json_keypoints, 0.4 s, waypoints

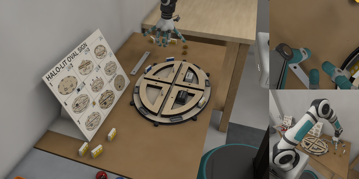R 595 -248 77, 6 1 -100, -4 100 1, 27, tips 0 -22 147, 112 -36 129, 13 18 147, -13 18 146, -112 -36 129. Base. Camera 380 1117 786, 22 -77 -60, -96 -27 -1
{"arm": {"points": [588.0, -249.4, 197.1, 596.1, -271.8, 77.1, 594.4, -224.3, 77.5], "thumb": [0.0, -21.7, 146.6], "index": [112.4, -36.2, 129.4], "middle": [12.7, 17.7, 146.9], "ring": [-12.7, 17.6, 146.4], "little": [-112.4, -36.5, 129.3]}, "base": [0.0, 0.0, 0.000]}

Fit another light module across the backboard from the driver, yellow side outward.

{"arm": {"points": [640.1, -327.7, 196.4, 635.4, -351.7, 76.6, 659.2, -311.4, 76.7], "thumb": [0.0, -21.6, 146.7], "index": [112.5, -36.2, 129.4], "middle": [13.1, 18.1, 146.9], "ring": [-13.2, 17.7, 146.4], "little": [-112.4, -36.5, 129.2]}, "base": [0.1, 0.0, 0.000]}
